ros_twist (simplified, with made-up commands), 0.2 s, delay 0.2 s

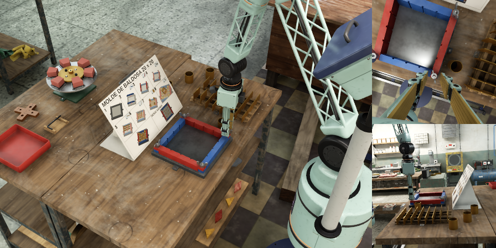R 529 -106 90, 0 1 -100, 19 -98 -1, 44. Base. Camera -54 1171 1403, 39 -62 -68, -85 -53 0

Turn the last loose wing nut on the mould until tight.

twist: {linear: {x: 0.000, y: -0.003, z: -0.010}, angular: {x: 0.00, y: 0.00, z: 0.00}}
gripper: {position: 0.044}
cmd_vel: {linear: {x: 0.000, y: 0.000}, angular: {z: 0.00}}
